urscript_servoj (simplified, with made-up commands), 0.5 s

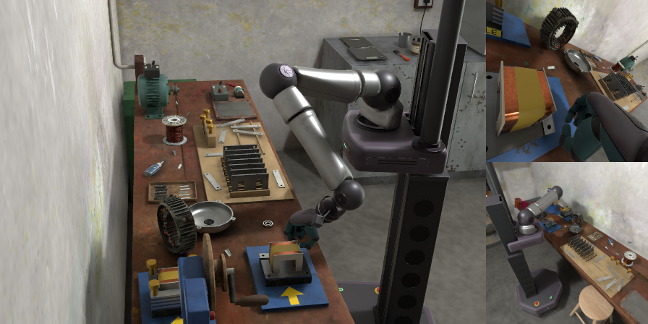R joints -28 78 52 109 82 -89 -10, 286 305 38, 3 -2 -100, 84 -55 4, 0, tips 18 38 106, 19 56 108, 6 43 74, -10 40 66, -22 39 60. Torso joints 735. Base. Camera 387 1650 994, 4 -89 -46, -100 -5 2
servoj([-0.4960, 1.3586, 0.9066, 1.9102, 1.4245, -1.5526, -0.1737])
rq_move(255)
set_thumb([0.018, 0.038, 0.106])
set_index([0.019, 0.056, 0.108])
set_middle([0.006, 0.043, 0.074])
set_ring([-0.010, 0.040, 0.066])
set_little([-0.022, 0.039, 0.060])
set_torso([0.735])
set_base([0.000, 0.000, 0.0000])

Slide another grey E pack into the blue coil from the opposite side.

servoj([-0.3788, 1.2379, 0.7267, 2.0821, 0.8941, -1.2000, -0.5714])
set_index([0.018, 0.056, 0.108])
set_little([-0.021, 0.039, 0.060])
set_base([0.000, 0.000, 0.0001])
